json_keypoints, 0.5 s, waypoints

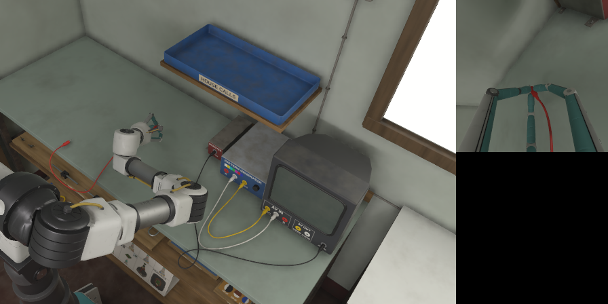R 687 155 77, 79 29 -55, -51 -19 -84, 8, tips 0 -8 198, 10 4 198, -11 3 198. Base. Camera -183 -690 1283, 58 34 -74, 57 -81 8
{"arm": {"points": [592.9, 119.9, 142.3, 694.2, 157.3, 88.1, 680.1, 152.1, 65.0], "thumb": [0.0, -8.4, 198.4], "index": [10.3, 3.9, 198.2], "middle": [-10.5, 3.5, 198.4]}, "base": [0.0, 0.0, 0.000]}

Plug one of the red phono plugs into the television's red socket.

{"arm": {"points": [569.5, -2.2, 150.0, 674.2, 18.4, 94.2, 663.7, 16.4, 77.3], "thumb": [0.0, -7.0, 197.8], "index": [1.3, 2.5, 195.2], "middle": [-0.5, 2.5, 195.4]}, "base": [0.0, 0.2, 0.000]}
